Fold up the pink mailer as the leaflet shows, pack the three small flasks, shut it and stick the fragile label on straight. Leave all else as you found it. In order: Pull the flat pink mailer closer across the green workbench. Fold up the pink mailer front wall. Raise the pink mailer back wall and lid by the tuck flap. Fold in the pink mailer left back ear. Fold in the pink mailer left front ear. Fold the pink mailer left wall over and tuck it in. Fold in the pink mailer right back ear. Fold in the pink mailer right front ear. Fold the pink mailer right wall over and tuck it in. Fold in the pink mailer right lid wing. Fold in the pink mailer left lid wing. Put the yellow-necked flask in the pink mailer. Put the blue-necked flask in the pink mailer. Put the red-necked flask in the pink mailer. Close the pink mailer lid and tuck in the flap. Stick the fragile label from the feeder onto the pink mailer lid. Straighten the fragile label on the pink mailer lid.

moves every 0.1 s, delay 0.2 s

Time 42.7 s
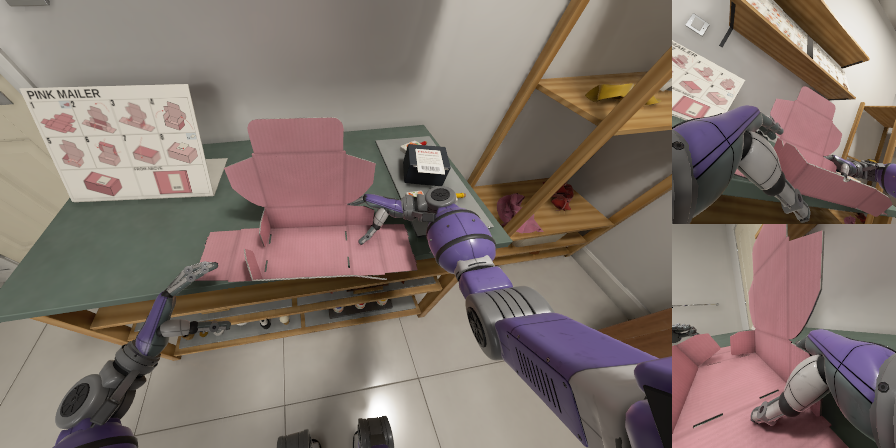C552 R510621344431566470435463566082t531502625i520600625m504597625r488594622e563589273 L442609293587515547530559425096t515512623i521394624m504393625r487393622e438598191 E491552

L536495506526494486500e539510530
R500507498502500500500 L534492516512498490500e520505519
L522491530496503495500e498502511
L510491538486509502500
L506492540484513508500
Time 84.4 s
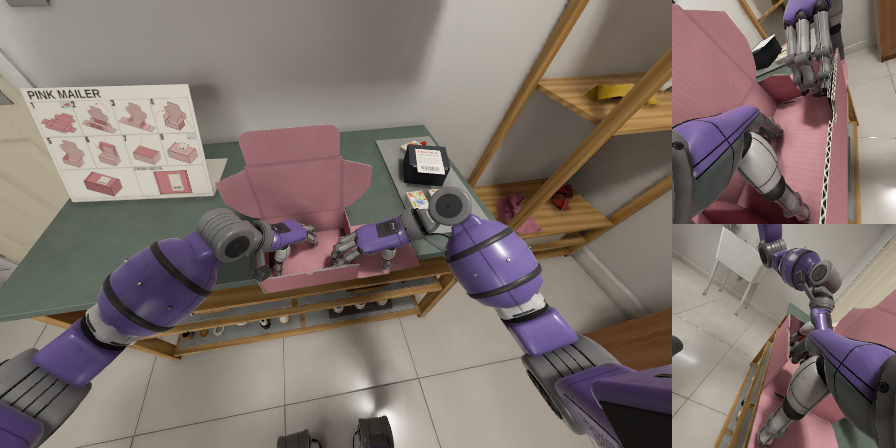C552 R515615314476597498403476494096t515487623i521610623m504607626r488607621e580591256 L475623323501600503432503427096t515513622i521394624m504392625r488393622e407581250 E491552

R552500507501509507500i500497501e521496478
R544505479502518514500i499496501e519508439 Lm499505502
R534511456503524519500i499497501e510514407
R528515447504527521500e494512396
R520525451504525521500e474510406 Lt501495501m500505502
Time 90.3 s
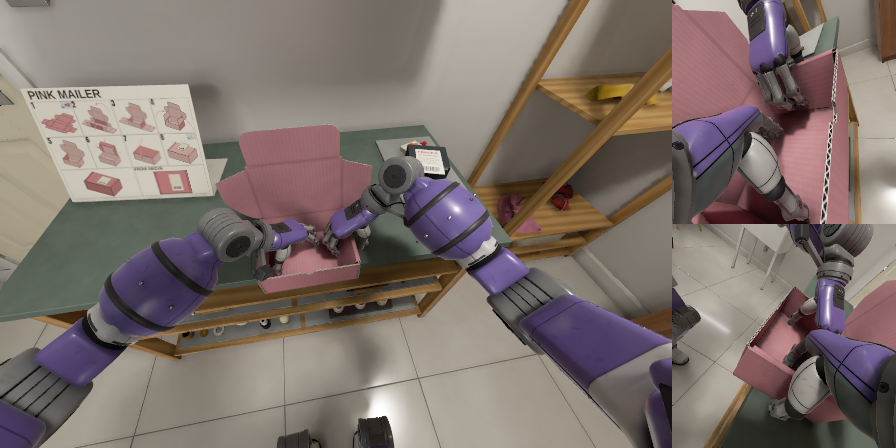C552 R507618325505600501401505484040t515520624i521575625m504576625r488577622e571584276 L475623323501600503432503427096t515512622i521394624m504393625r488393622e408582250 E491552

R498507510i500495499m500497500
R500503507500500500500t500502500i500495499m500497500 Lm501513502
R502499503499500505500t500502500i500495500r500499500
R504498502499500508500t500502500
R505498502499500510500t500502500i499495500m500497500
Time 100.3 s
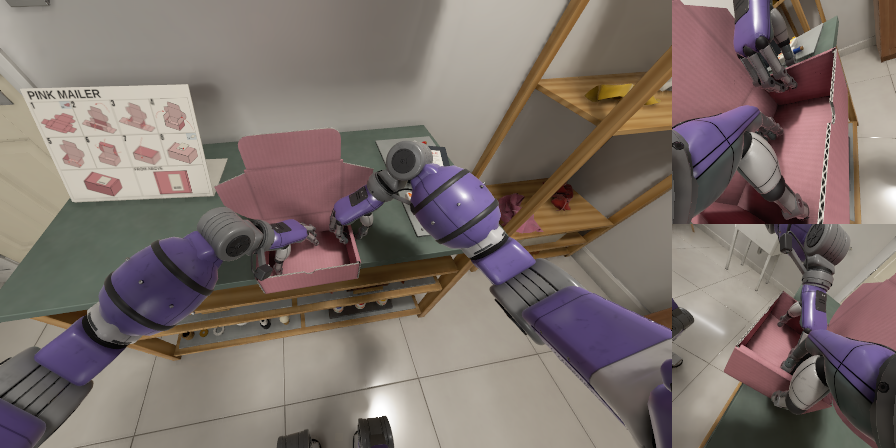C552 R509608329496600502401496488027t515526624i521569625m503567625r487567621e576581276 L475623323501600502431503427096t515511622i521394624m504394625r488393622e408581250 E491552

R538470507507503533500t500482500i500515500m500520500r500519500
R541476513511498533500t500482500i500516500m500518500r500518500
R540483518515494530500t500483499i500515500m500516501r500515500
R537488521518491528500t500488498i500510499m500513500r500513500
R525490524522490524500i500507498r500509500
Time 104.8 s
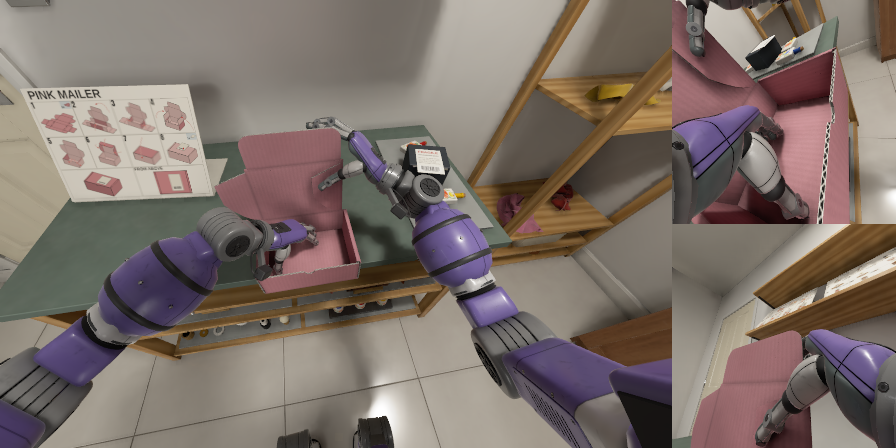C552 R490570349406528519485414549096t518488623i521609622m504606625r487607621e564594264 L475623323501600503431503427096t516511622i521394624m504394625r488393622e407581250 E491552

R540518486490507514500t496503500i500497501
R547518480494507516500t497501500
R542512478506505512500t499499500
R528502479521501505500t501497500i500499501
R517493481530497497500t503496500
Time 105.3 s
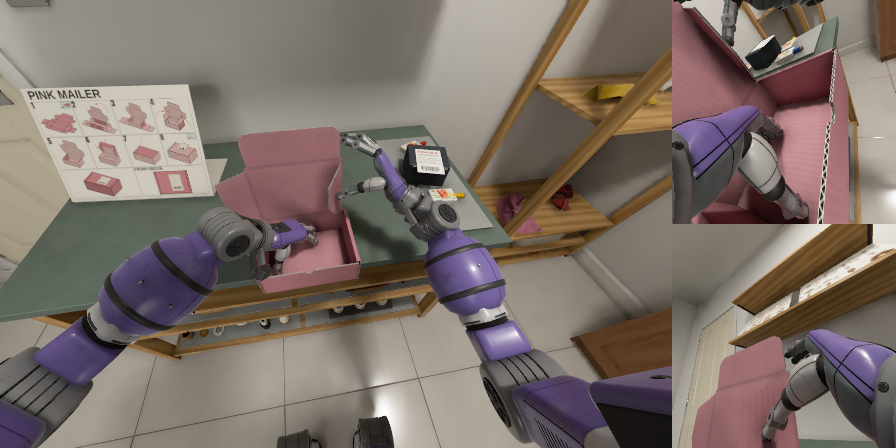C552 R507576342404512525505419558096t512492623i521606624m504606625r487607621e563600246 L475623323501600503431503427096t516511622i521394624m504394625r488393622e407581250 E491552

R516492480530496490500e510496507
R521497478519496482500 L499502496m499506502
R524504478503498474500 L499484494
R526508477492500468500 L498460494t502499500
R525509477487502467500 L497439494t498503500m501499499
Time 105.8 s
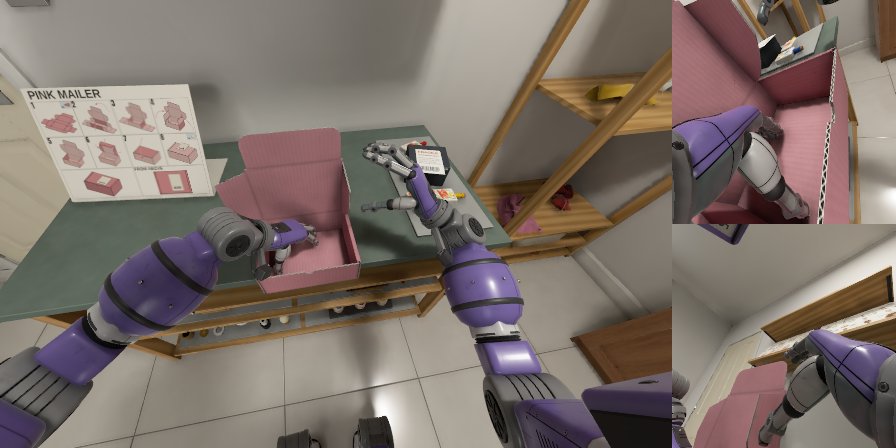C552 R517574331405518526488403523096t515488623i521605624m504606625r487607621e573598243 L475623322501600501431501427096t518508623i521394624m503394626r488393622e407581250 E491552

R521510476487503466500 L489435489m501495498
R511511475487503466500e568446490 L474440483500500499500t497503500
R496511474489504468500e559440501 L462454483502501494500
R481509474491505471500e544444514 L456469487505502488500t499501500
R472507474493505475500e522464524 L455481492507503483500
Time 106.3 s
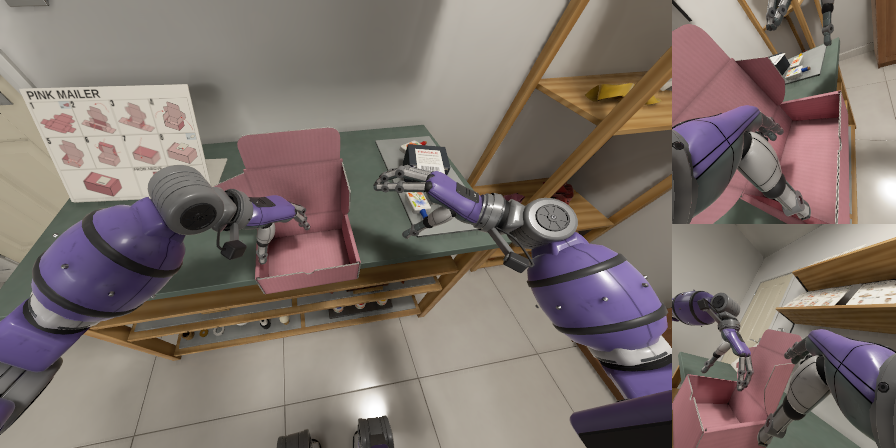C552 R527582319434572519439433543096t515488623i521605624m504606625r487607621e607575236 L468595316501600502432502427096t516512623i521394624m504394625r488393622e396570249 E491552

R464509477493505475500e493500535 L453487496510504479500
R456511482493507474500e461533550 L452491500512504475500e479486446
R447512493493509475500e433547564 L449494504514505474500e496506455
R440513508492508479500 L447496507518508475500e514528472
R437518520492506483500 L450497509524512479500e524537493
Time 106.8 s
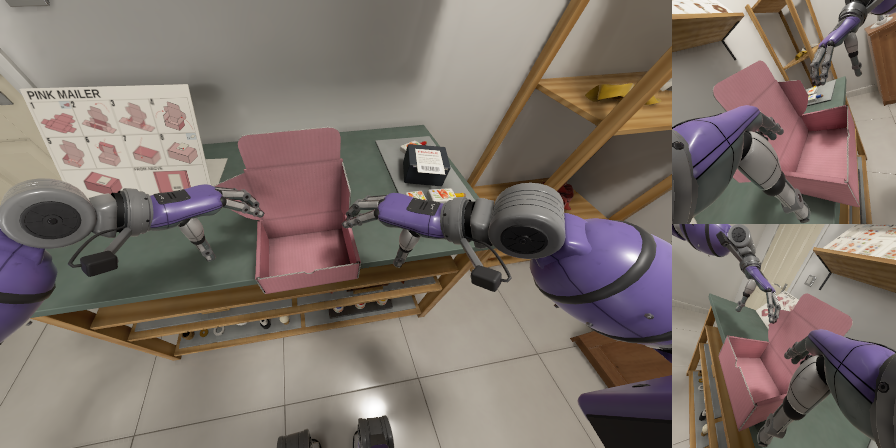C552 R511588307475596512422473557096t515488623i521605624m504606625r487607621e598577257 L446586314536592516434537435096t515512623i521394624m504394625r488393622e383564224 E491552

R442526527492504487500 L461500511528515487500
R453537528494503492500 L471501513530517495500
R470550528497502496500 L479501514531519501500
R486557522 L485501515531518504500
R496554513500500500500 L494500518532516505500
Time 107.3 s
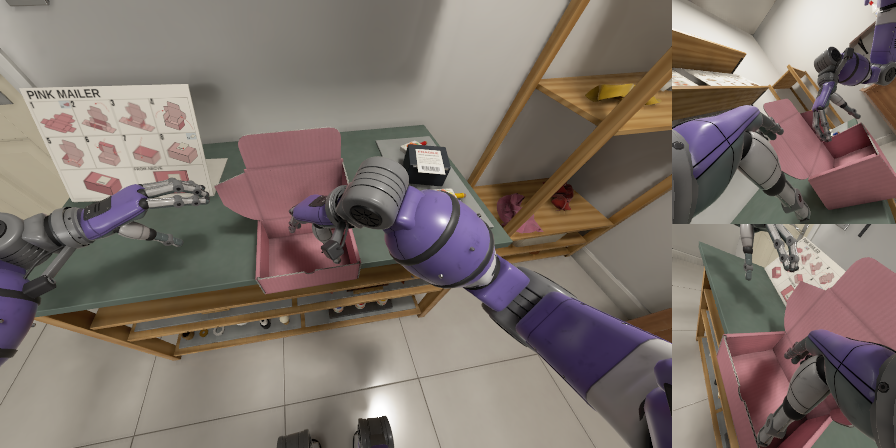C552 R484601318499600500425500566096t515488623i521605624m504606625r487607621e565585277 L427584320564567538436574477096t515512623i521394624m504394625r488393622e394577231 E491552

R500544504 L504498521532514506500e510492539
R502536501 L517496524533511508500
R502528500 L525494526534509508500
R502515500 L529494526532507507500
L523495522526505506500
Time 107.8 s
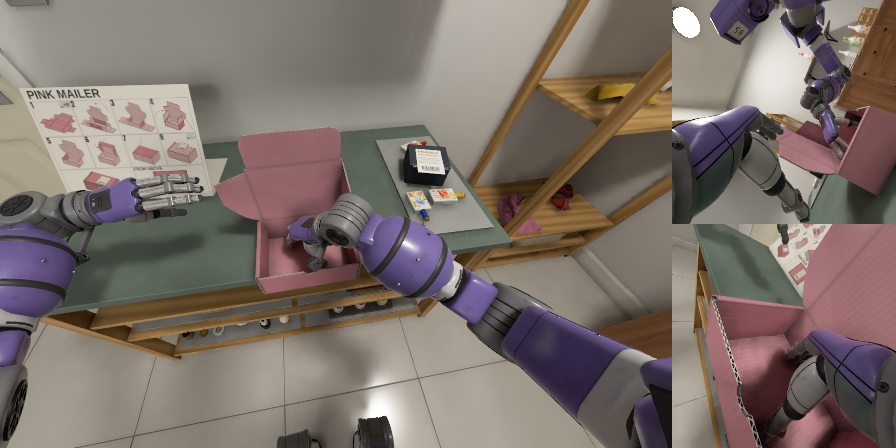C552 R481623323499600500425499566096t515488623i521605624m504606624r487607621e564589271 L428582331570546555431563535096t515512623i521394624m504394625r488393622e402576251 E491552

R503513499m499501502 L511498513514503503500
L503500505
Rm499502502
Rt500502501m499503502
R503513499
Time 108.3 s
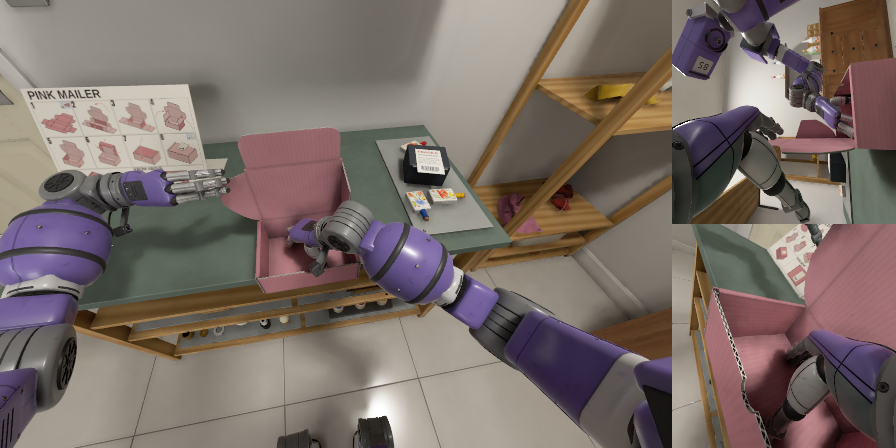C552 R481623323498600502425497566096t515487623i521605624m504605625r487607621e564590271 L436580339572532562431545557096t515512623i521394624m504394625r488393622e406575257 E491552

hold
L499501502
Rm499504501
L499501502
Rm499505501
hold
L501501502
Rt501502501m499505500 L513503505500503500500
L529505508500507500500
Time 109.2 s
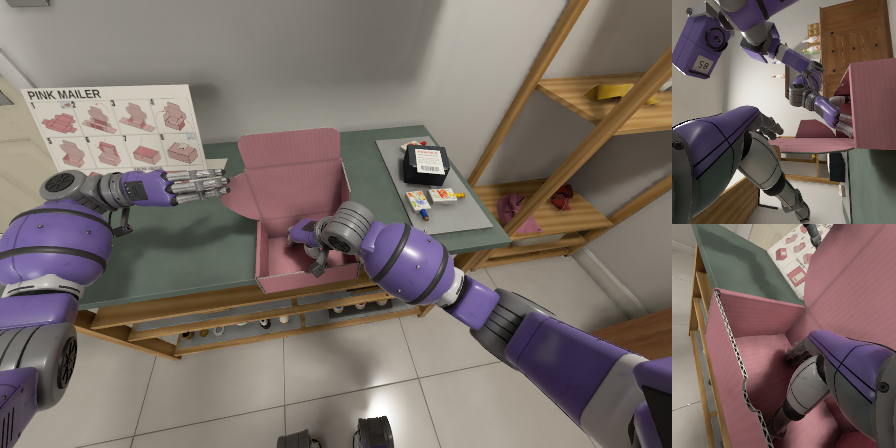C552 R481623323497600503425496566096t515487623i521605624m504605626r487607621e565590271 L436580339572532562431545556096t515512623i521394624m504394625r488393622e406575258 E491552

Rm499506500 L536503506495507499500
L533501501488503498500
L521497493479496497500e498512483
Rm499506500 L512493486473490496500e489514470
L506491482469487495500e485512464
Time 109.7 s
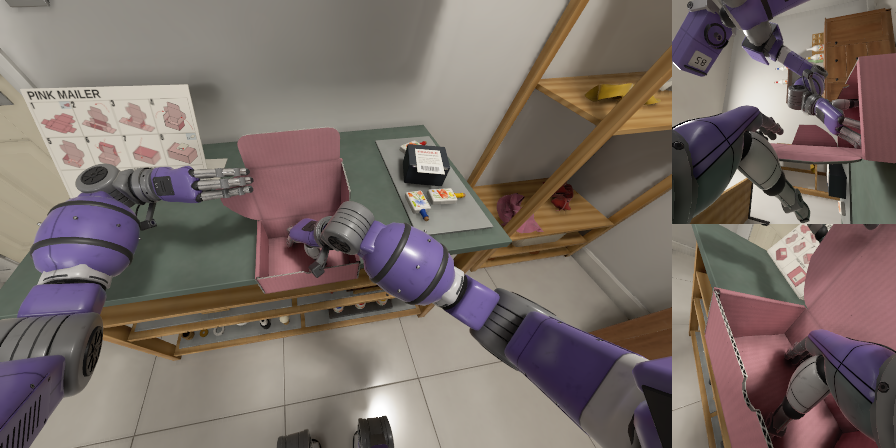C552 R481623323498600503425496566096t515488623i521605624m504605625r487607621e564590271 L450580340576537553435552556096t515512623i521394624m504394625r488393622e411578259 E491552

Rm499507500 L506490482468487494500e485509464
L507492484470489489500
L509494486473492481500r499500500
L509496490480493474500
L509498493487493470500t502498501
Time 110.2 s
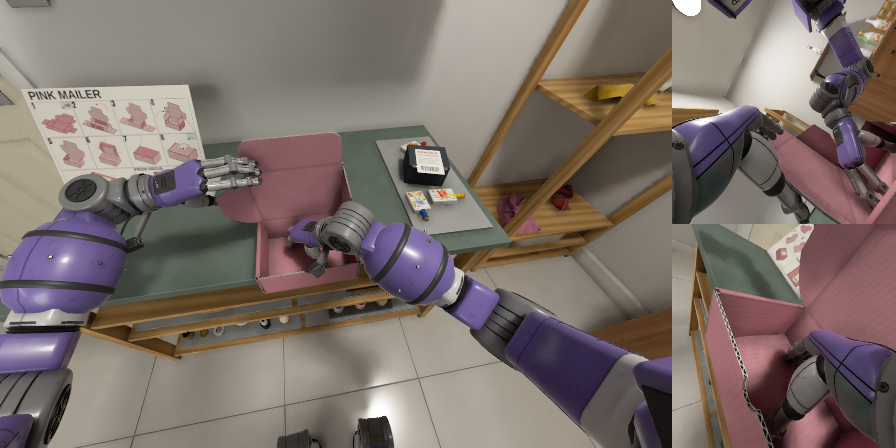C552 R481623323498600503425496566096t515488623i521605624m504606625r487607621e565590271 L454577330572555543437577507096t514513623i521394624m504394625r488393622e405584243 E491552

Rm499508500 L505501495494492467500t505497501
L498503497498490467500
L493505500497489468500t507496502r499500500e538523481
Rm499508499 L490506503493488470500
L490506508484490476500
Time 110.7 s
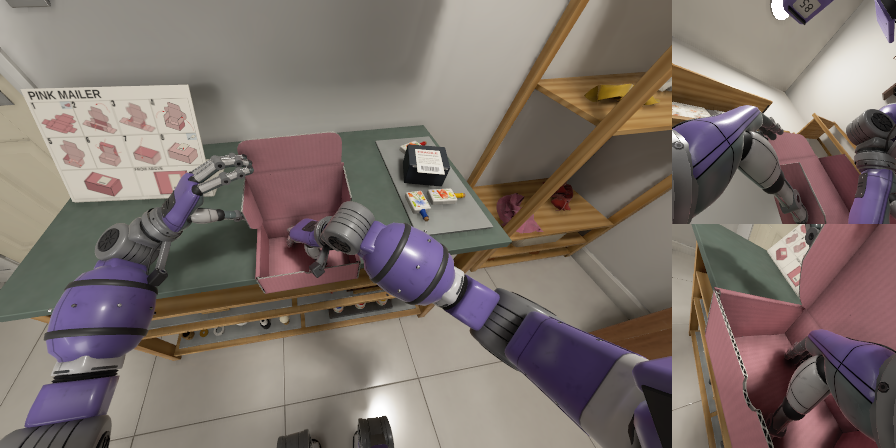C552 R481623323498600503425496566096t515488623i521605624m504606626r487607621e565590271 L456574327586519547486598487096t513513622i521394624m504394625r488393622e421596232 E491552

L492506513475494481500
Rm499504500 L493506515471496484500e500502485
L494506516470497486500e490498486
Rm499502501 L504503516474503498500
Rt501503501m499501501 L516498516482512512500
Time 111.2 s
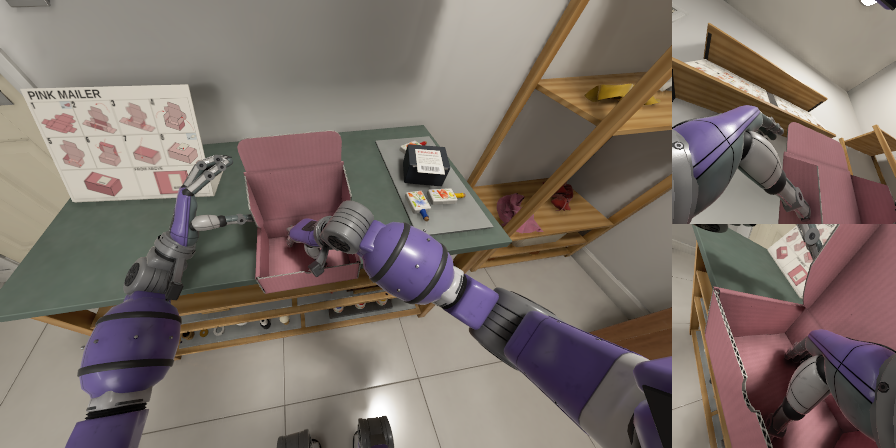C552 R481623323498600502425497566096t515487623i521605624m504610624r487607621e564590271 L452577332583507555524585452096t516511623i521394624m504394625r487393622e425599223 E491552

Rm499499501 L523494515494514518500
L526492514505510516500t502499500
Rm500498501 L525490514515505510500
Rm500497502 L521489515521501506500t501498500
Rt501504501 L514489517514497502500t499497501
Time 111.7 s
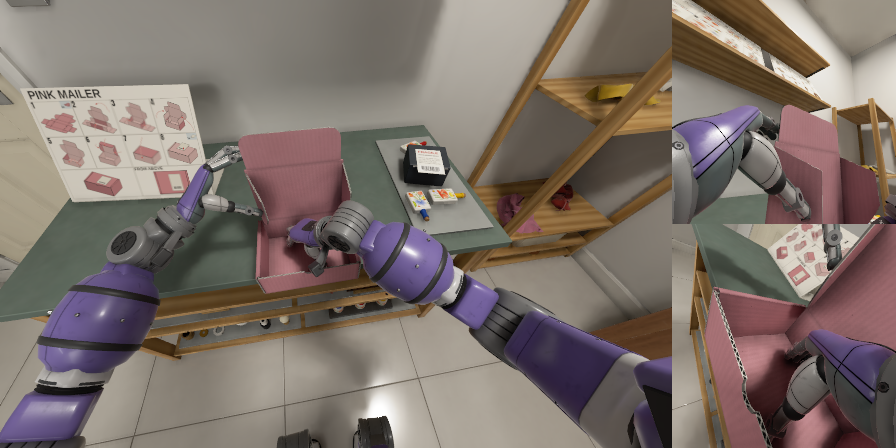C552 R481623323498600502425497566096t515487623i521605624m503610624r487607621e564590271 L461575338587531539500579439096t517513623i521394624m504394625r487393622e413591235 E491552

Rm500496502 L508490519502494500500
Rm500495502 L503492515496495499500t498496501
Rt501505502m500494502 Lt497495501
Rt501506502 L500500503
Rm500493502 Lt497496501
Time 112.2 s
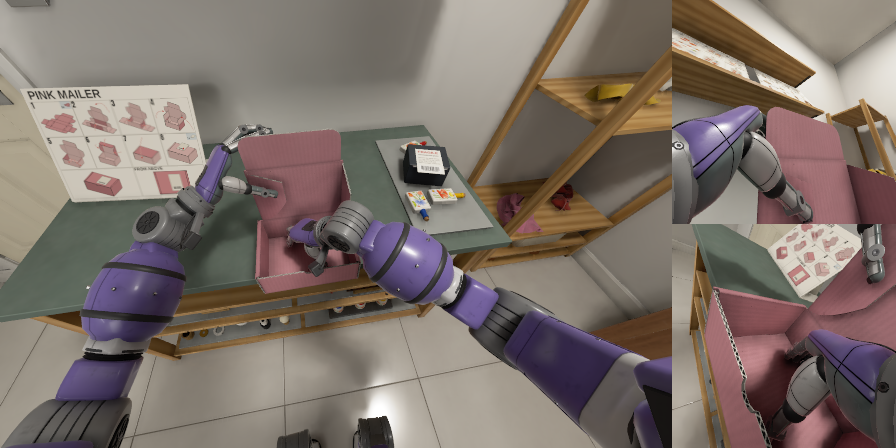C552 R481623323498600502425497566096t515487622i521605624m504610625r487607621e564590271 L466570345584528546500586449096t518513623i521394624m504394625r487393622e418592241 E491552

Rt501507502m500492502 Lt497496501
Lt497495501
Rt501507502m500491502 L500501501502500501500t496495501
Rt501508502m500490503 L501499496512500502500e511505500
L502497490524502504500e524510502
Rm500489503 L503498486532504505500t495495501i500501500e531510507
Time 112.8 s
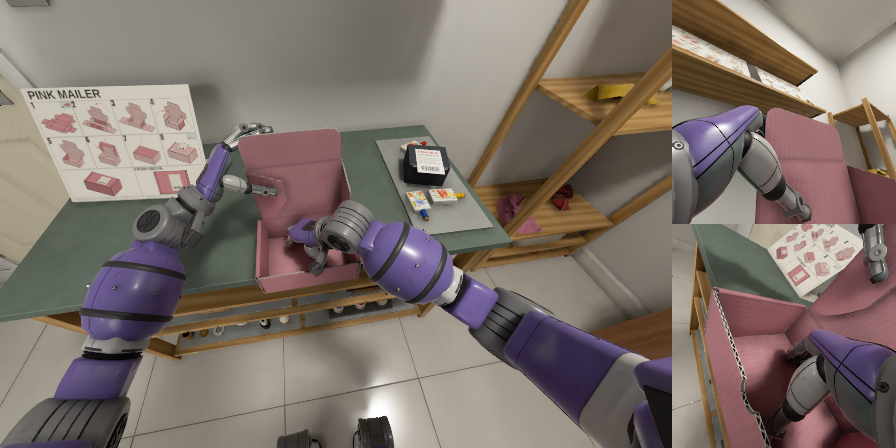C552 R481623324498600502425497566096t515487623i521605624m504610624r487607621e564590271 L466570345584527547500587450096t517513623i521394624m504394625r487393622e420593241 E491552

Rt501509503m500488503 L503502484536505505500t493493501i500502500e528505514
L503508485536506506500t491491501i501503500
Rt501510503m500487503 L503515486536508507500t488491501i501504501
Rm501486503 L503522489531508507500t487495500i501504501
Rm501486502 L503528492525506508500t486499499i501505502
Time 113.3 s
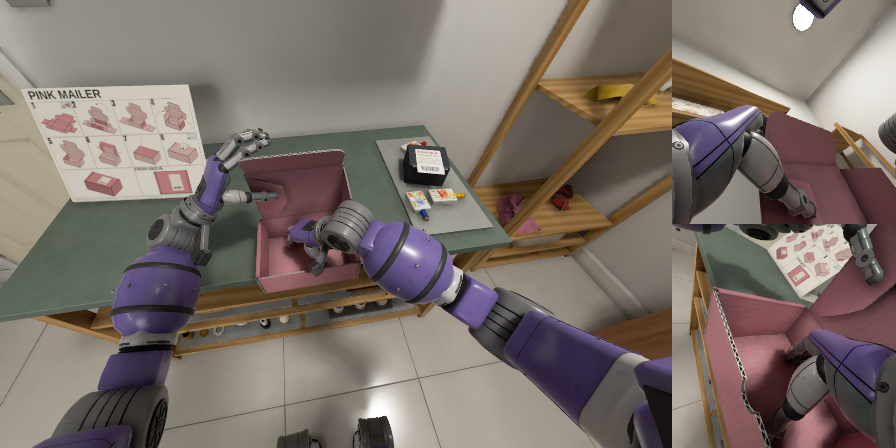C552 R481623324498600502425497566096t515488623i521605624m503610625r487607621e564590271 L467570337587507548490600502096t523510623i520396624m504394625r487393622e430595247 E491552

Rm501485502 L503531493515502509500t486503498i501506502
L502531492505498511500t488504498i501507502
Rm501484503 L502529490498494511500i501506502
L502528489495493511500t497503499i501505501
Rm501483503 L501520492495494507500t500503500i500506501e494507478
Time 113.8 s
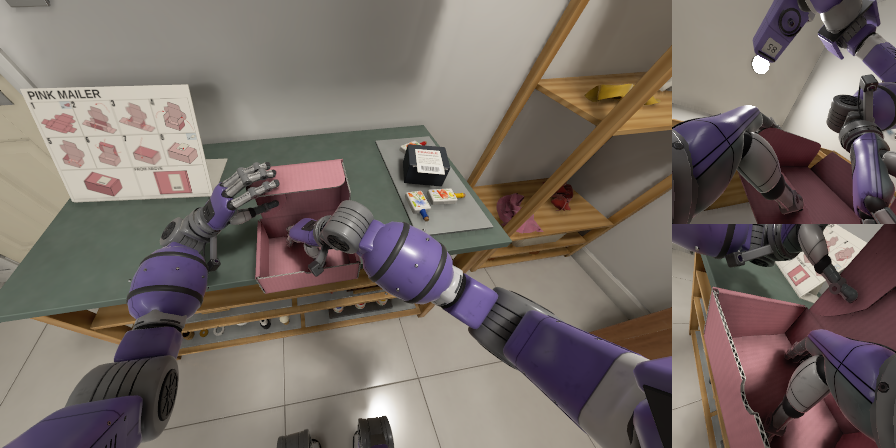C552 R481623324498600502425497566096t515488623i521605624m504609625r487607621e564590271 L468583331589508546477593529091t509504623i521402626m504394625r487393622e430594248 E491552

Rm501482502 L501510497t502503500e495503489
Lt504502500i500507502
Rt500510503m500481502 Lt504501500i500508502
L500503502t504501500i500506501
Lt503500500i500504500
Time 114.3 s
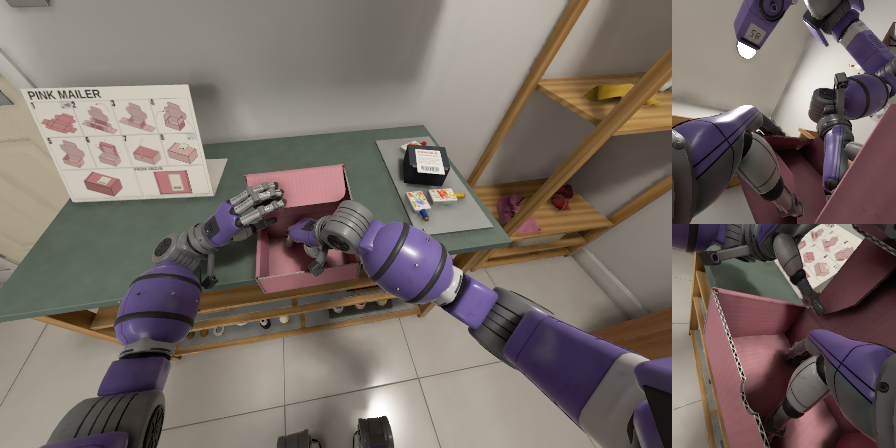C552 R481623324498600502425497566096t515487623i521605624m504608625r487607621e564590271 L468589328584517551468592523094t511507623i521403627m504394625r487393622e428596242 E491552

Rm501482503 Lt503500500i500502500
L501498496i500503501
L501489486i500505501
L500482477i500504501
L500481472i500502500
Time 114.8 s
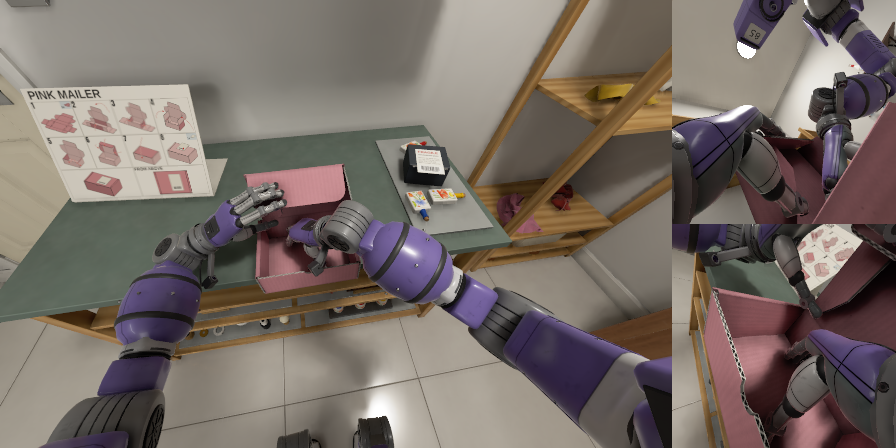C552 R481623324498600503425497566096t515488623i521605624m504606625r487607621e564590271 L468588327584517551468592523094t516508623i521403627m504394625r487393622e428597239 E491552

L498483469t499503500i500492498
L496486467499499501500t499504500i500488497r501500500
L484489468494495502500t499504500
L468491474487488505500i500495499e476492449
R506507499497502498500 L454493480481482507500e467483445
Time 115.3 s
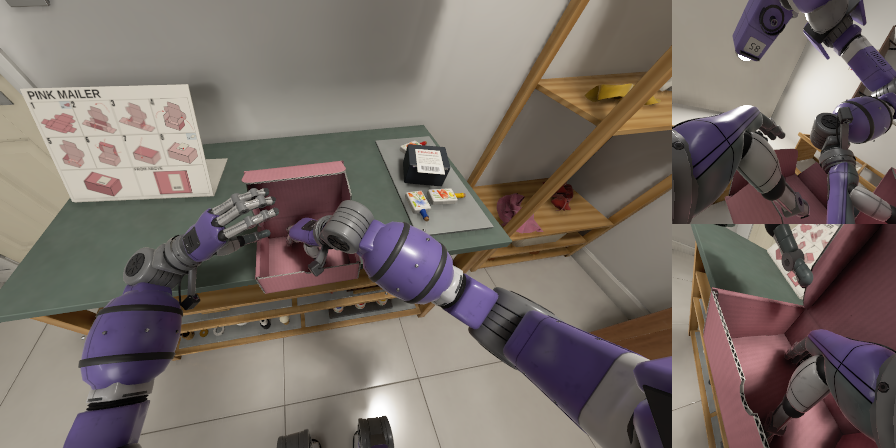C552 R481623324498600503425497566096t515488623i521605624m504606625r487607621e564590271 L467579311583519552466591521096t515511623i521397625m504394625r487393622e424599221 E491552

R508495501497505498500 L450494485479479509500e465476448
R510489508497508498500m500485502 L448496487479478511500e463469451
R508490517498510499500t499499500m499496501 L449498488480479513500e462462457
R504495523499509499500t499493498m499512499 L450500489480479514500e461454462
R500499526t500492498m499515498 L451501490480479515500
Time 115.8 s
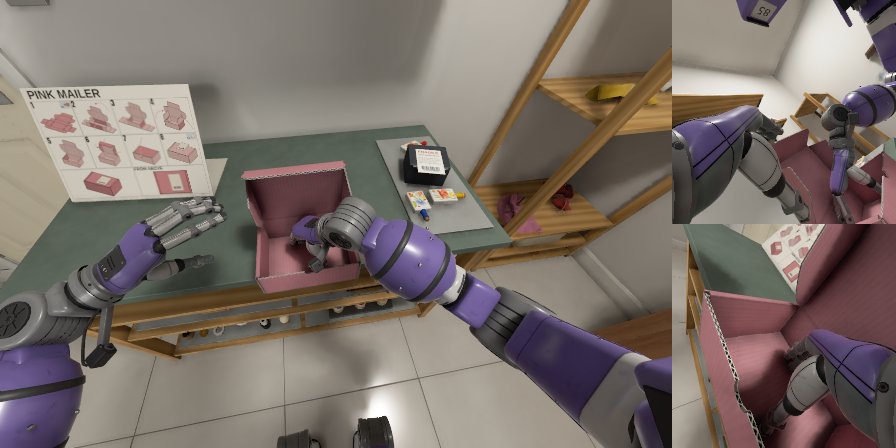C552 R484620325499600500430499571086t516497626i521605624m505590628r487607621e564589272 L442577302557551564451584476096t515513623i521395624m504394625r488393622e405585195 E491552

R498501527 L453503491479479515500
R496500526t500497499 L458507492479480511500
R497491518500498500500 L463511492478478506500
R499474503500495500500m500501500 L468515492477477502500e485465494
R503458489501490501500 L472517492478477500500
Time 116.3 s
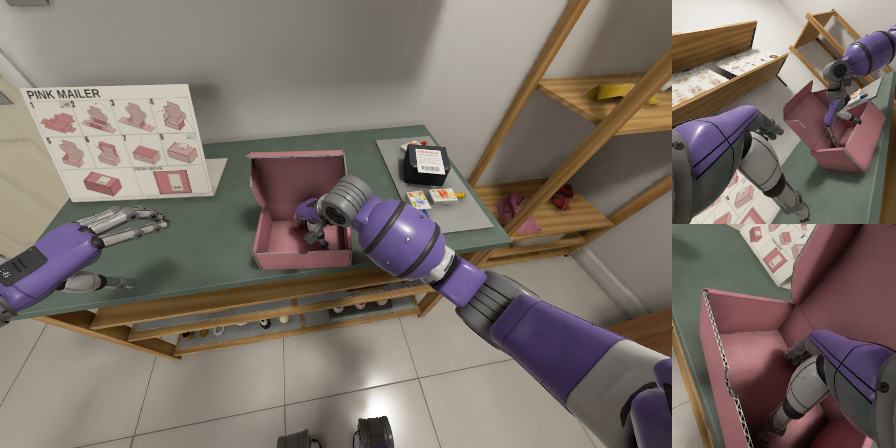C552 R483619338500600499434501575096t515488623i521605624m504605626r487607621e559585278 L416580297519583553451555432096t515512623i521395624m504394625r488393622e387557183 E491552

R507448479501484501500 L473518492479477499500
R513453468502482502500 L480514494484483499500
R519462454502482504500 L489507497491490499500
R532476453502485505500 L497502499497497500500
R548485468502488504500
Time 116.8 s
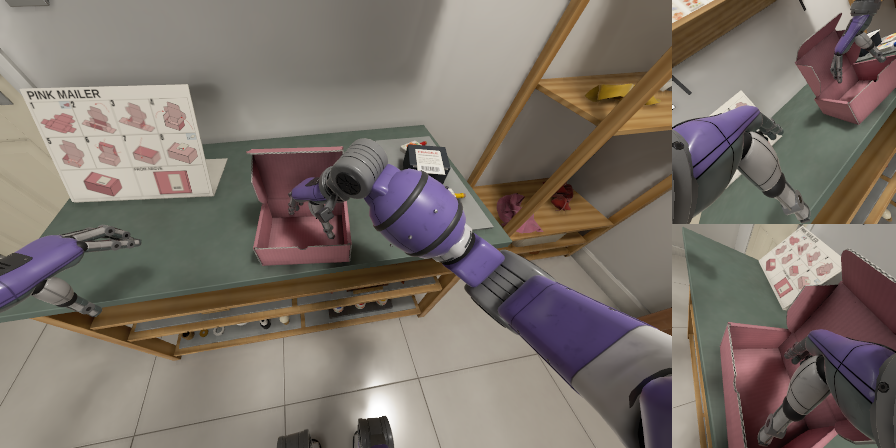C552 R486598329497600502419497558096t515488623i521605624m504606626r487607621e569581280 L403589293505596526480527406096t515512623i521395624m504394625r488393622e384552185 E491552

R562491485502490504500
R567495498501492504500
R567497508500496504500
R566497517500500502500
R560497522500504501500
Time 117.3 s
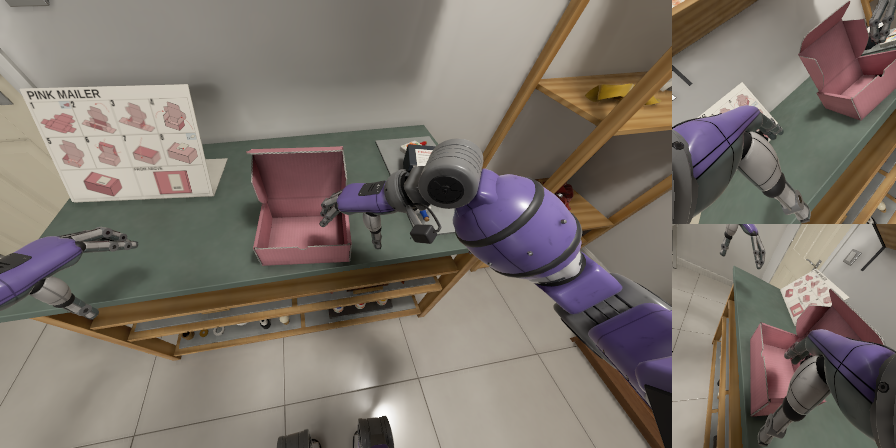C552 R513592318489599505410488542096t515488623i521605624m504606626r487607621e598573265 L403589293505597525481526405096t515512623i521395624m504394625r488393622e384552185 E491552

R549497522500506500500
R531499516500505500500
hold
R503501502
R500500500
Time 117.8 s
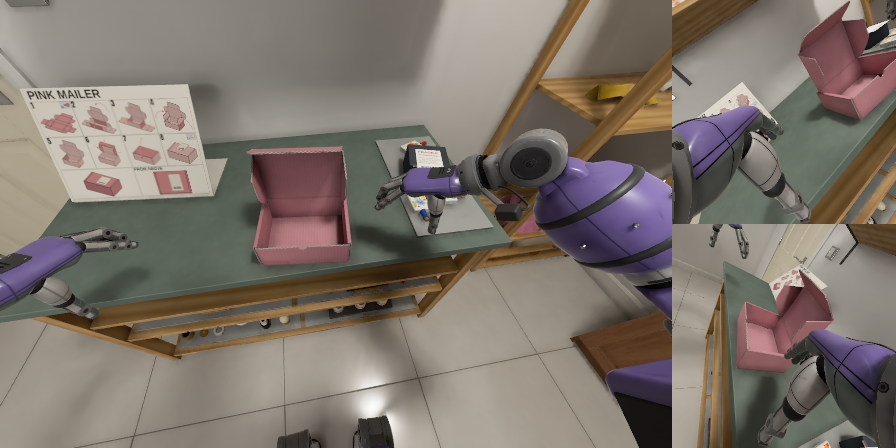C552 R537590327487599507413486548096t515488623i521605624m504606626r487607621e608564258 L403589293505597525481526405096t515512623i521395624m504394625r488393622e384552185 E491552

hold
hold
hold
L500499499
R500500499 L501499498
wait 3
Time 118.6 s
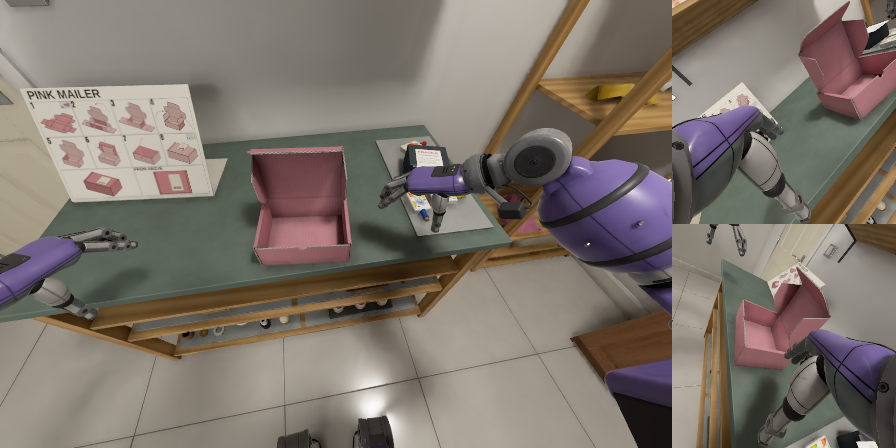C552 R537590327488599507413486548096t515488623i521605624m504606626r487607621e608564258 L403589293505597525481526405096t515512623i521395624m504394625r488393622e385552184 E491552

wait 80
R515503512500511499500t500505501i500496501m500499499r500498500
R532506524500523499500t500511501i500491501m500494499r500492500
R545508533500531498500t500515501i500486501m500489500r500487500 L500500500
R549508536501534498500t500513500i500488500m500487500r500487500
R550508538501535498500t500505500i500496500m500488500r500494500
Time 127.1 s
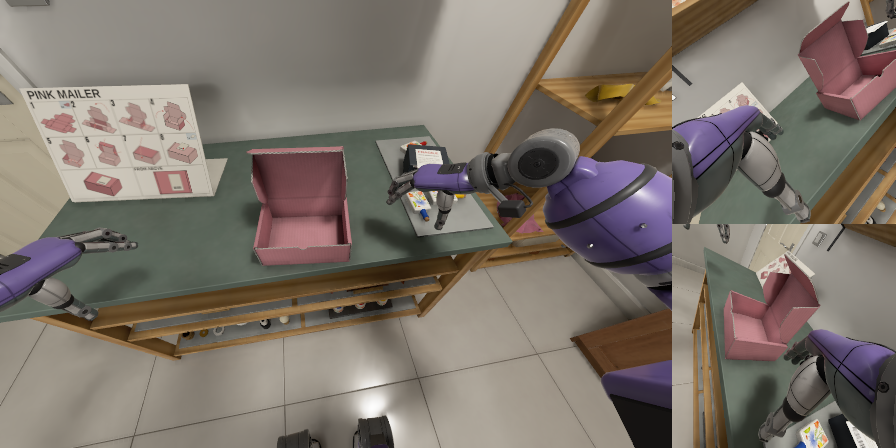C552 R546592333490599509425487565089t515496624i521598626m504602625r487601621e611562255 L403589293505597525481526405096t515512623i521395624m504394625r488393622e385552184 E491552

R551509539501537498500t500503500i500497500m500495500r500494500
R550511538501536497500t500503500i499500500m501500500
R548513538501534497500t500508500i500497500m500501500
R535521530501525498500t500501500i500499500m500497500
R518528520501514499500t500502500i500499500m500498500
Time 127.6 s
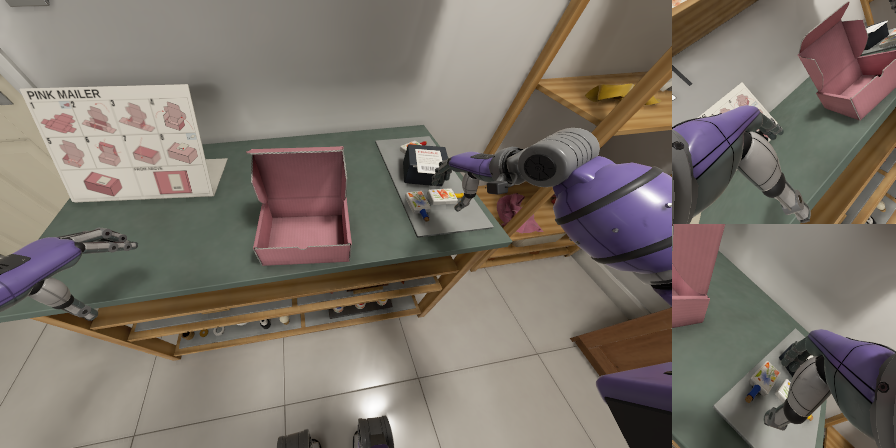C552 R572597352501599512476488596068t515507624i521589626m504590625r487588621e607566257 L403589293505597525481526405096t515512623i521395624m504394625r488393622e385552184 E491552

R506522509500506499500t500496500m500498500
Rt500497500m500499500
R500501500
hold
R500503500
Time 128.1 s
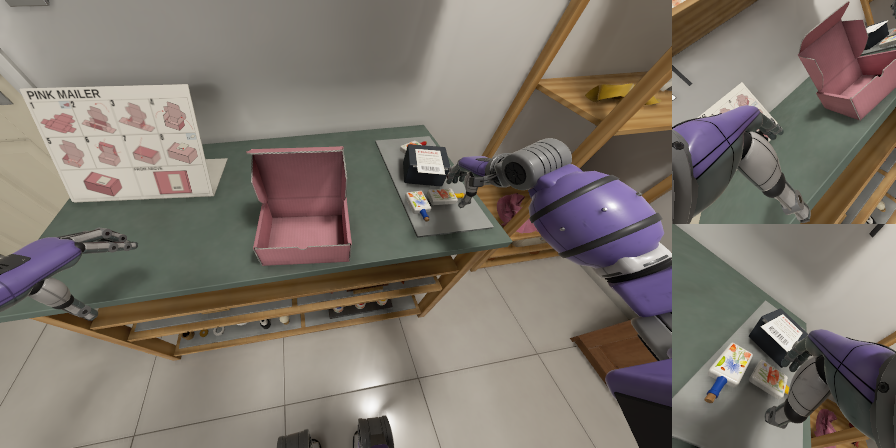C552 R579605359504599512494488599066t515507624i521588626m504588625r487588621e603570259 L403589293505597525481526405096t515512623i521395624m504394625r488393622e385552184 E491552

R501516501501498500500
R502529501501497499500
R502531501500497499500
R502523501
R501517501500499500500
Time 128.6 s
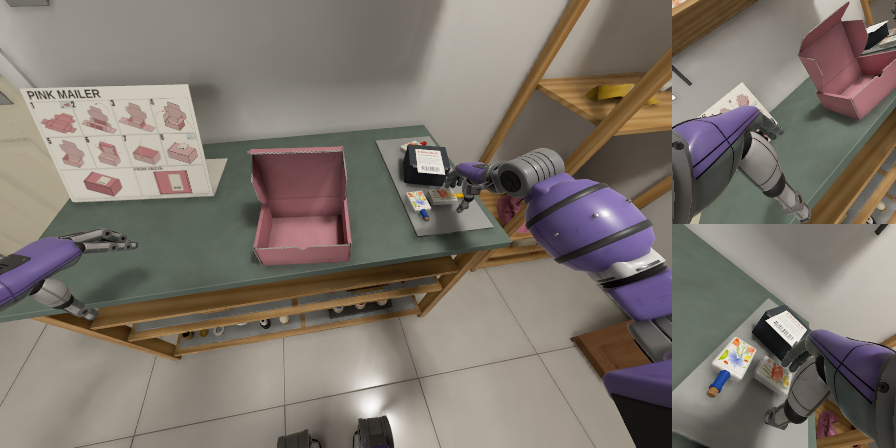C552 R580613360505599513491488599066t515506624i521588626m504587625r487588621e602572258 L403589293505597525481526405096t515512623i521395624m504394625r488393622e385552184 E491552

R500513500
R500507498
R501507494
R502506489i501499500
R502506483i501497500
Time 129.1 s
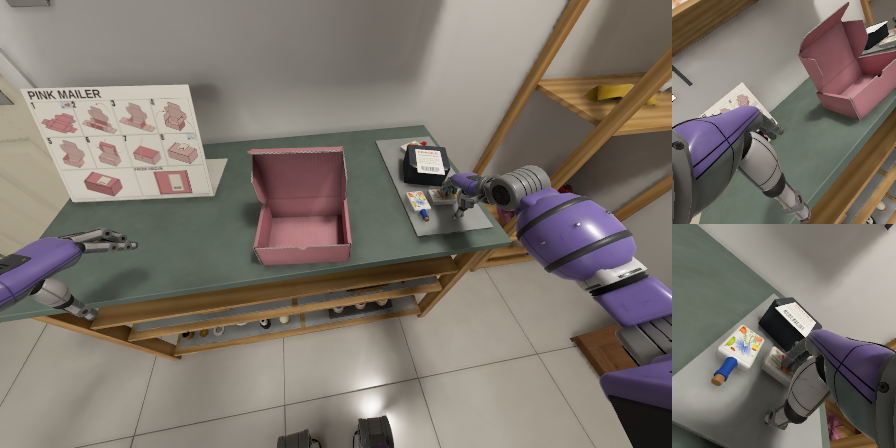C552 R580618360504599514490486598067t515506624i520589625m504588625r487588621e602574257 L403589293505597525481526405096t515512623i521395624m504394625r488393622e385552185 E491552

R502506480m500496501
R503506478498500500500i500495500
R503506479i500495500m500495500
R502504481i500495500
R501491492498501497500i500499500m500500499
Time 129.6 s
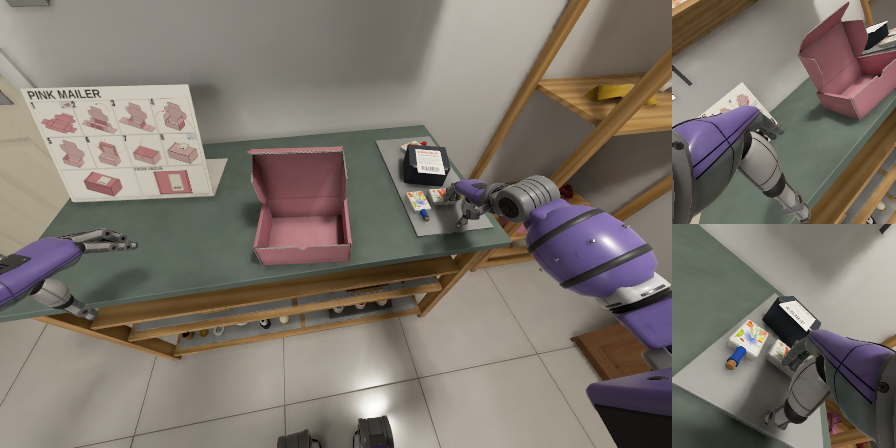C552 R581619351504599515490486598066t515506624i521588625m504588626r487588621e606573249 L403589293505597525481526405096t515512623i521395624m504394625r488393622e385552185 E491552

R499483502498501493500i500502500m500501500
R496482514497501486500
R494488521495501480500
R493491524495501477500m500501500
R494491522495501479500
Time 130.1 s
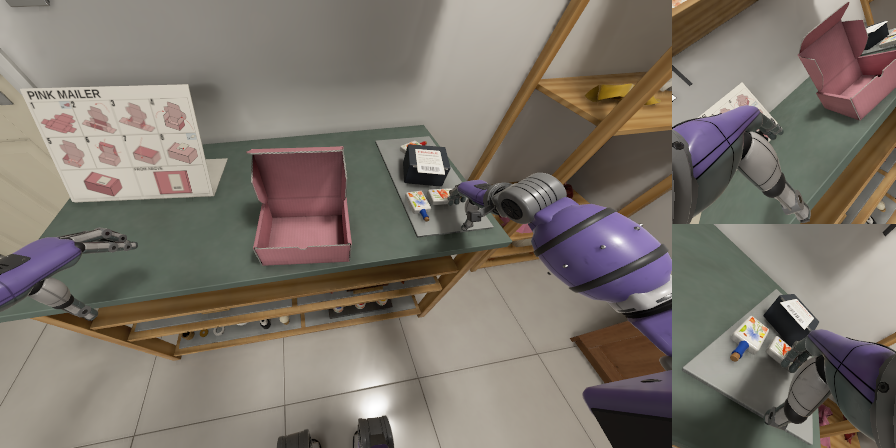C552 R581614351518598510490491599066t515506624i521587625m504587625r487588621e603572256 L403589293505597525481526405096t515512623i521395624m504394625r488393622e385552184 E491552

R496494513497501487500
L500500500
hold
hold
R511501504499501511500t500503500i500496500m500497500r500497500
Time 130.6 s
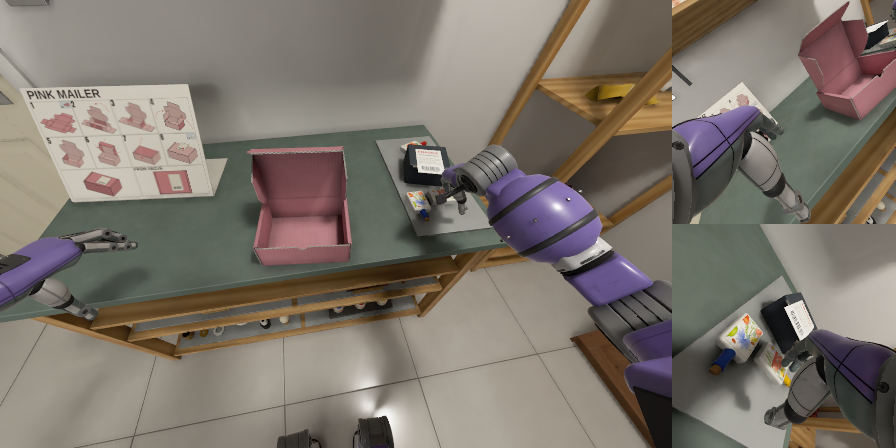C552 R580611358541591504490500600066t515506624i521587625m504588625r487588621e597573266 L403589293505597525481526405096t515512623i521395624m504394625r488393622e385552184 E491552

R523502508498502523500t500509500i500491500m500492500r500491500
R530501512498503529500t500512500i500487500m500488500r500488500
R530502515498503529500t500511500i500488500m500488500r500488500
R523505524499502521500t500508500i500495500m500495500r500495500
R514508531500501511500t500502500i500496500m500495500r500495500
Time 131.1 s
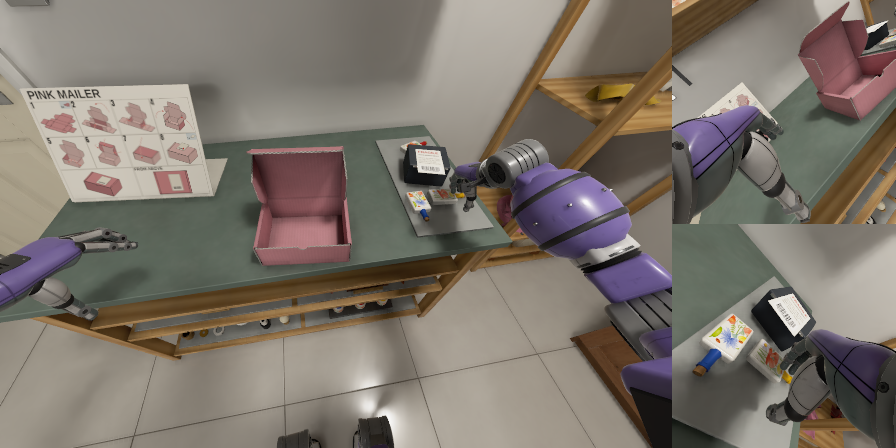C552 R587612362512599501493500600046t515516624i521576625m504578625r487578621e600570265 L403589293505597525481526405096t515512623i521395624m504394625r488393622e384552184 E491552

R505512525500500504500t500503500
R502515514t500501500i500499500m500499500
R500518504t500507499i500497500m500499500
R499517501t500504500i500497500m500496500r500497500
R500512500t500504500i500496500m500495500r500496500
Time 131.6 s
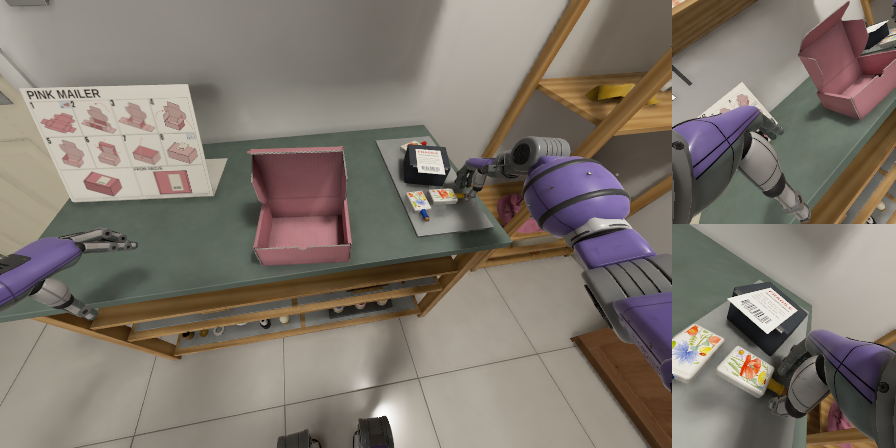C552 R592617372496600500494500600034t515522624i521571625m504572625r487571621e594569274 L403589293505597525481526405096t515512623i521395624m504394625r488393622e385552184 E491552

Rt500503500i500496500m500495500r500496500
Rt500504500i500496500m500495500r500496500
Ri500495500m500495500r500496500
Rt500504500i500495500m500495500r500496500
Rt500504500i500495500m500495500r500496500
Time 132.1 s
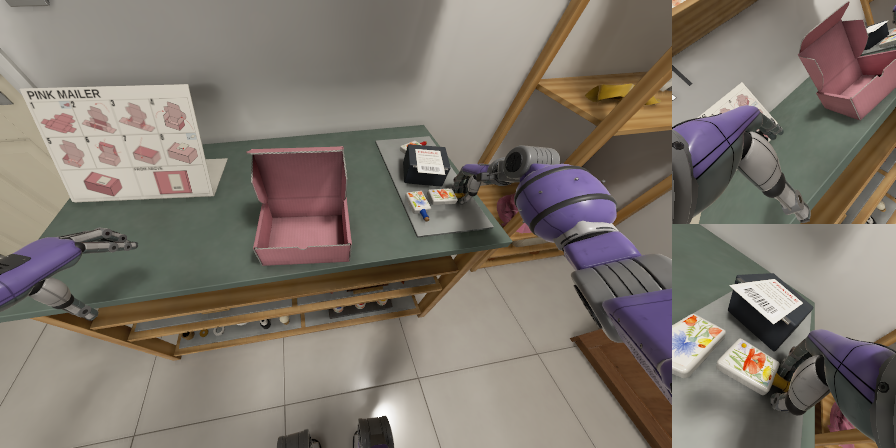C552 R592621372497600500494500600021t515528624i521564625m504565625r487565621e593570274 L403589293505597525481526405096t515512623i521395624m504394625r488393622e385552184 E491552

Rt500504500i500495500m500495500r500496500
Rt500504500i500495500m500495500r500496500
Rt500499500i500500499m500494500r500495500
Rt500501499i500498499m500499499r500495500
Rt500507498i499495499m500498499r500494500
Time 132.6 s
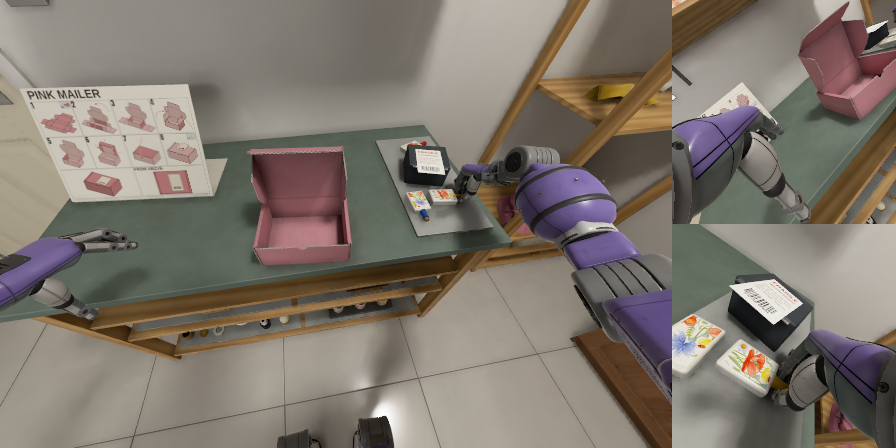C552 R592621372497600500494499600012t515532625i521559626m504560626r487559621e593570274 L403589293505597525481526405096t515512623i521395624m504394625r488393622e385552184 E491552

Rt501514496i499493498m500498498
Rt501516495i499491497m501496498
Rm501495498
Rt501514496i500491497
hold
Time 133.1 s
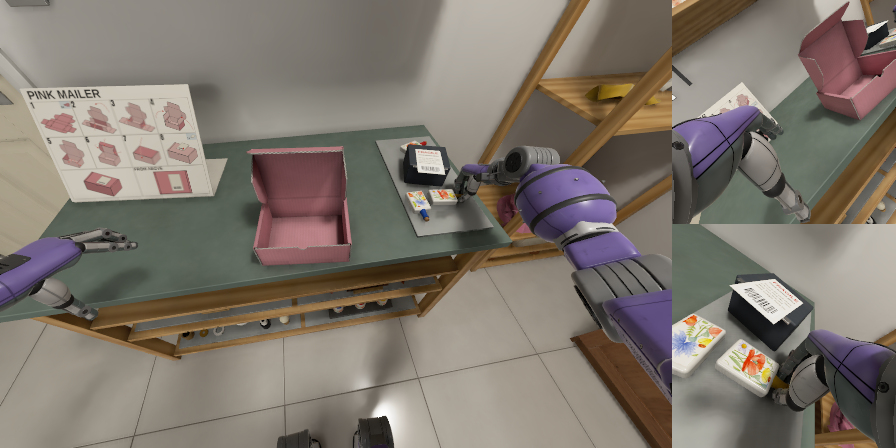C552 R592621372497600500494500600010t515534624i521558625m504559625r487552621e593570274 L403589293505597525481526405096t515512623i521395624m504394625r488393622e385552184 E491552

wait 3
R500500492
R501500483
R502500478
R502500478
R501500479
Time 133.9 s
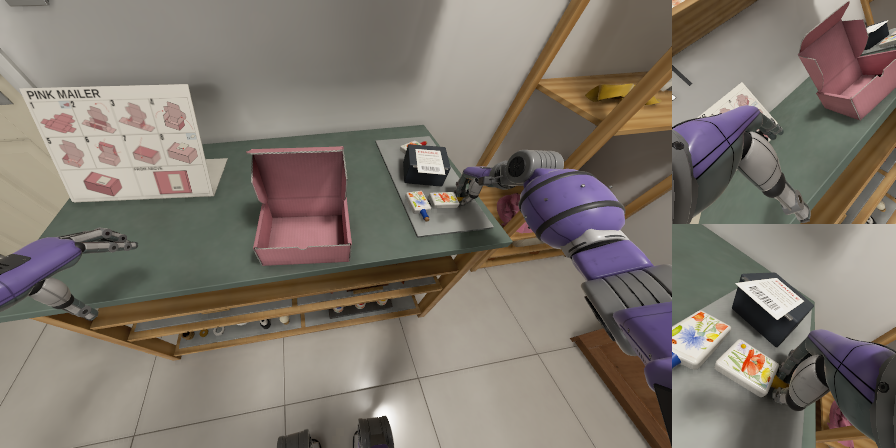C552 R593621367497600500494499600010t516534624i521558626m504559625r487552621e596571268 L403589293505597525481526405096t515512623i521395624m504394625r488393622e385552184 E491552

R501500481t501510497i499493498m500497499
R501500488t500503499i500498499m500499499
Rt500499500i500501500m500501500r500501500
R500501499t500499500m500501500r500502500
Rt500498500i500502500m500502500r500503500
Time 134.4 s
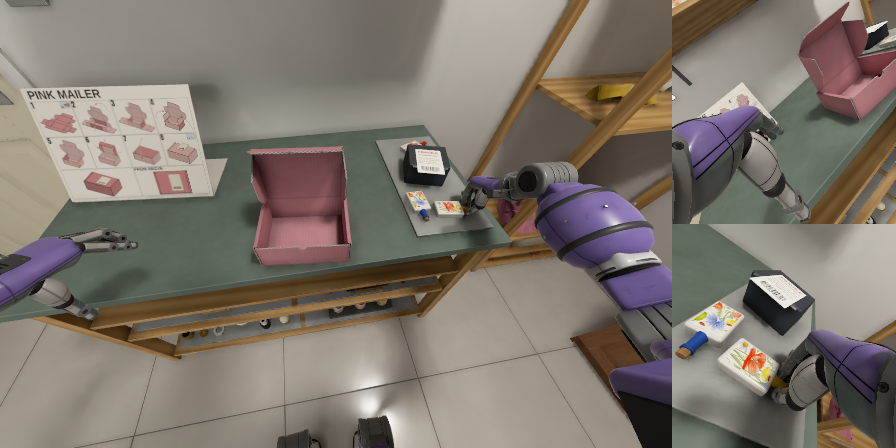C552 R593621359497600500494499600012t516533624i521560626m504560625r487552621e601572261 L403589293505597525481526405096t515512623i521395624m504394625r488393622e385552185 E491552

Rt500498500i500502500m500503500r500503500
Rt500494500i500507500m500507500r500507500
Rt499490500i500511500m500511500r500511500
Rt499490500i500511499m500510500
Rt499492500i500508499m500508500r500509500
R500499501t499493500i500503500m500506500r500507500
